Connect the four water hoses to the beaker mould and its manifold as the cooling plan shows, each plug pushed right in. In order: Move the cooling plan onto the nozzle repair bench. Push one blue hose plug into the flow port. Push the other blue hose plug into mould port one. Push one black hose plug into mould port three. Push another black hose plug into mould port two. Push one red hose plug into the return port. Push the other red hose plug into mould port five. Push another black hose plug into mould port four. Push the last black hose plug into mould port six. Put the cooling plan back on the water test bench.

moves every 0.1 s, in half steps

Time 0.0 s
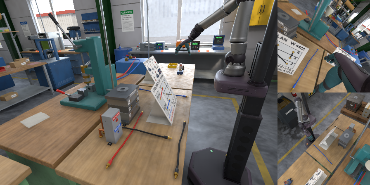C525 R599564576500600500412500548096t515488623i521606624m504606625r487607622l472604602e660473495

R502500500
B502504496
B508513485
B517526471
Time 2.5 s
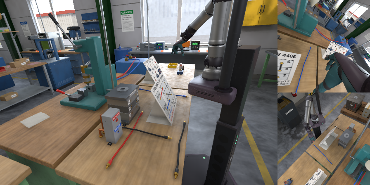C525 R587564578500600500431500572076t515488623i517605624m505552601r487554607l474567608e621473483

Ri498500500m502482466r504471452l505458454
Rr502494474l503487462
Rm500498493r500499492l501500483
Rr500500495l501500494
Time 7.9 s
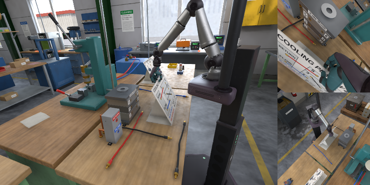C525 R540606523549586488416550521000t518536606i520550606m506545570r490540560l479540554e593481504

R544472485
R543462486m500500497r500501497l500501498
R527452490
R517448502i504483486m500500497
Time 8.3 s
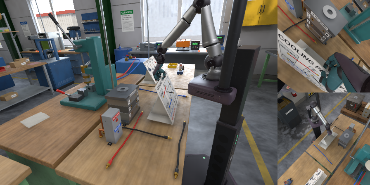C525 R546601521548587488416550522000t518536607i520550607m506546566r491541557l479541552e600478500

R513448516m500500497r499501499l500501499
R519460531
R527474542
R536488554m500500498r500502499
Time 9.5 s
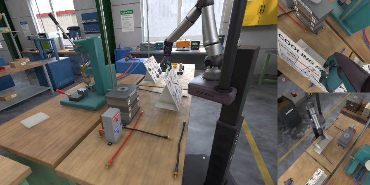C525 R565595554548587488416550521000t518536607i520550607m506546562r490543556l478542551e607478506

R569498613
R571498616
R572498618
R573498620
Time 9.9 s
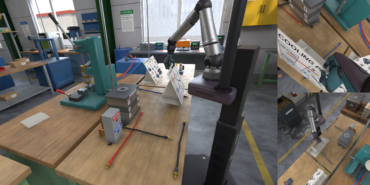C525 R576595574548587488416550521000t518536607i520550607m506546562r490543556l478542551e609481515

R573498620
R573498620
R572496618
R571498616
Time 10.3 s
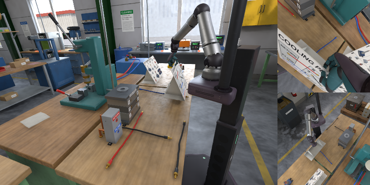C525 R588595594548587488416550521000t518536607i520550607m506546562r490543556l478542551e612487527

R569498613
R568498609
R563498605
R560496599
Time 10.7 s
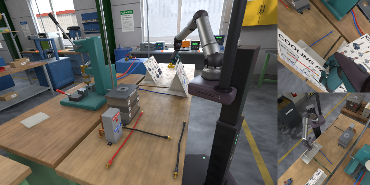C525 R599595612548587488416550521000t518536607i520550607m506546562r490543556l478542551e615495538

R557498594
R553496587
R550498580
R542496570
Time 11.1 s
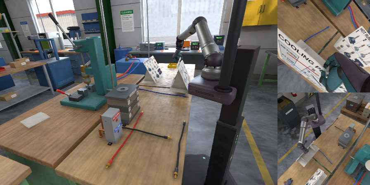C525 R607595627548587488416550521000t518536607i520550607m506546562r490543556l478542551e618505547

R538498563
R533502553
R527512542
R520526528
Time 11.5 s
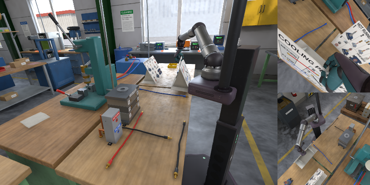C525 R613596636548587488416550521000t518536607i520550607m506546562r490543556l478542551e620514554

R510540515
R500544504
R492538502
R481528503
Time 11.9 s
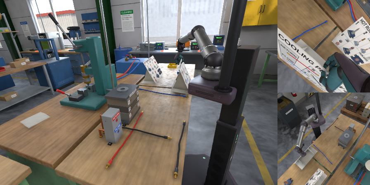C525 R613603638548587488416550521000t518536607i520550607m506546562r490543556l478542551e621519557

R473522505
R470518507
R470516507
R475512504
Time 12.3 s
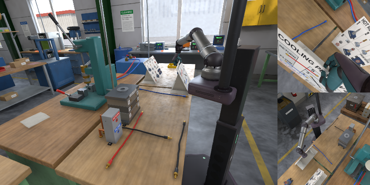C525 R608606640548587488416550521000t518537607i520550607m506546562r490543556l478542551e618523559

R485506501
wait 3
R498500496t501512493i502490493
Rt500501500i500499500
Rt500498500i500502500
Rt500496500i499504501
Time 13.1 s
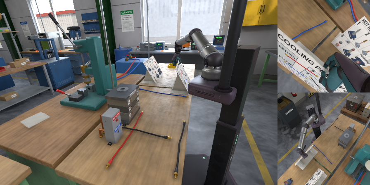C525 R607607640549587488416550521000t518535607i520550607m506546562r490543556l478542551e617524559

Rt500490499i498514500m500500502r500499502l500499501
Rt499484500i498519500m500497504r500496504l501497503
Rt499488500m500498508r500499505l501498505
Rt499497500m500498508r500499503
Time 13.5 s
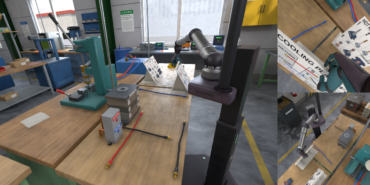C525 R607607640549587488416550521021t517520607i517569607m506543567r490541560l479539554e617524560

Rt500503500m500500506r500501504l500500502
Rm500501506l500500502
Rr500500503
Rm500501503l500500502
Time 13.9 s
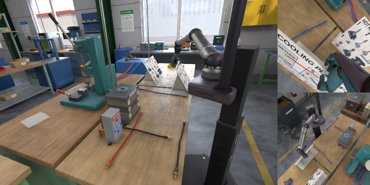C525 R607607640549587488416550521019t517523607i517571607m506544574r490541563l479539557e617524559

Rm500500501r500500502l500500502
Rm500500499r500500502
R493486499500502500500r500499501
R478466501501504502500r500499501
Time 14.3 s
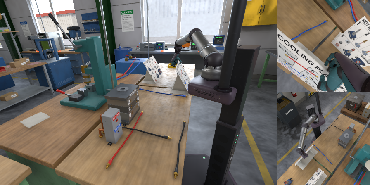C525 R606606640549587487416550522019t517523607i517571607m506544574r490541566l478539559e617524559

R451450501502514504500
R418448499501528506500
R398468491501544511500
R390498486500556513500
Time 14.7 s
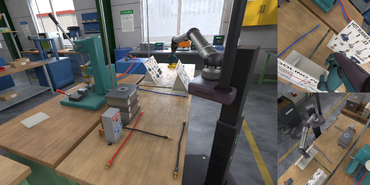C525 R593600640542588480419547536019t517523607i517571607m506544574r490540566l478539559e612523558

R393526482503562514500
R394546480504564516500
R396556479506564515500
R397562481506564515500
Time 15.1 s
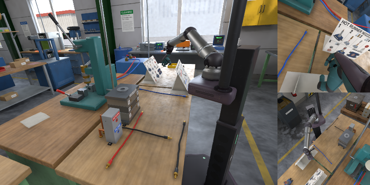C525 R575607636526592470434540564019t517523607i517571607m506544574r490540566l478539559e606521556

R395564482508562514500
R393566482509562516500
R393568482510560515500
R395568482512560514500
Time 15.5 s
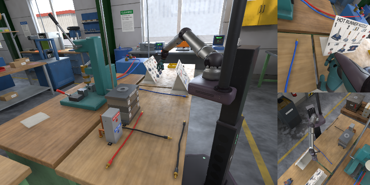C525 R559617634509594467454533582019t517523607i517571607m506544574r490540566l478539559e596522554

R395568482512560514500
R397566481514558513500
R397566481516558512500
R398566480517556511500
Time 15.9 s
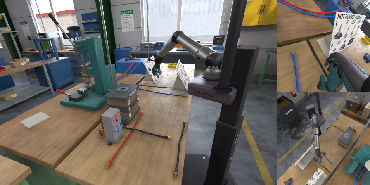C525 R539630632490596475486523596019t517523607i517571607m506544574r490540566l478539559e581526549

R401564480518556513500
R403564480519554510500
R407562479519552510500
R407560479520550507500
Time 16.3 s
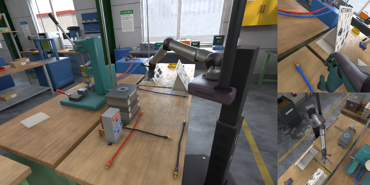C525 R522641629479597490515514598019t517523607i517571607m506544574r490540566l478539559e562537539

R412560479520548507500
R413562481522548507500
R422562481521542505500
R436558482517534502500
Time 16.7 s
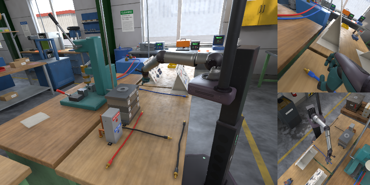C525 R508651627476597506539504592019t517523607i517571607m506544574r490540566l478539559e549557528

R456550485513524502500
R475542491508516502500
R488530495
hold
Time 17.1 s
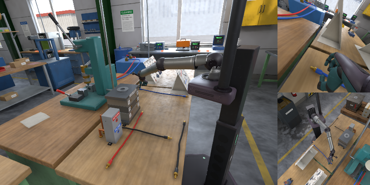C525 R503658626476596513547500588019t517523607i517571607m506544574r490540566l478539559e548570525

R502506499
hold
hold
R514514497500502500500t500505500i500496501
R522530495
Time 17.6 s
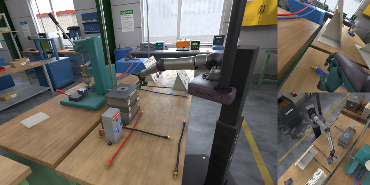C525 R503659626476596513547500588019t517523607i517571607m506544574r490540566l478539559e548572525

R524542494498504501500i500495500
R516542496i500495500
R508534498i500495500
R505524497t501502500i501495500
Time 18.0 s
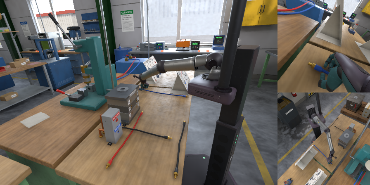C525 R506666625476596513549501587010t517529607i518564608m506544574r490540566l478539559e549576526

R504514498t501503500i501495500
Rt500503500i500495500
Rt500503500i501495500
Rt500503500i501495500
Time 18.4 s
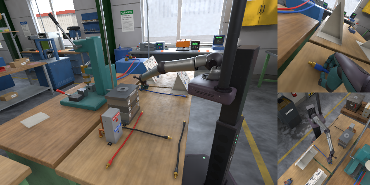C525 R506668625476596513549501587005t518531607i518559608m506544574r490540566l478539559e550577526

Rt500503500i501495500
Rt499504500i500495500
Rt500503499i500497499
Rt501509495i502491494m500500499r500500499l501500499
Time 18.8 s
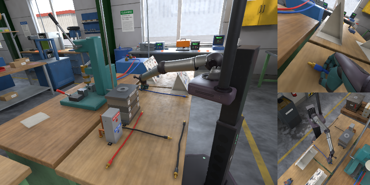C525 R506667625476596513549501587002t518533607i519556609m506544574r490540566l478539559e550577526

Rt502518490i504483488m500500497r500500497l501500497
Rt503523485i505478483
Ri504479484m500500497r500500497l501500497
Ri505479485m500500497r500500497
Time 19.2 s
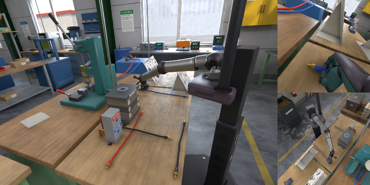C525 R506668625476596513549501587000t518535605i519554607m506544571r490540563l479539556e550577526

Rt502522487m500500497r500500497l500500498
R504490498t502518490i504482489m500500497r500500497l500500498
R503476496t501514493i503486492m500500497r500500497l500500498
R502448487499500503500t501511495i503488494m500500497l500501498
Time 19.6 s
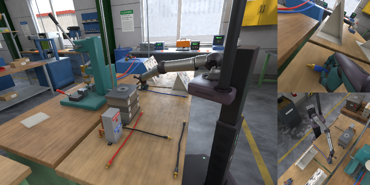C525 R506667625476596513549501587000t518535606i519555608m506544567r491540559l479539553e549576526

R498412471497502506500m500500497r500501497l500501498
R498388454493502508500m500500497
R498376437491504509500t501514492i503486491m500501498l500501499
R500378428490504510500t502516491i504484490r499501499
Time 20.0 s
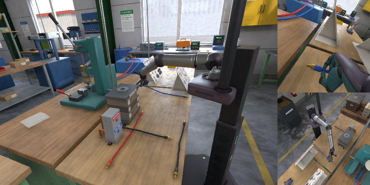C525 R506651619472595511550505587000t518534606i519555609m506544563r491541557l479540551e543558519

R500382420489504513500t502518489i504482488r499502499
R499384414487502514500t502520488i504481486l500501500
R499390410486500512500t503522486i505479484
R501394404486500512500t503523485
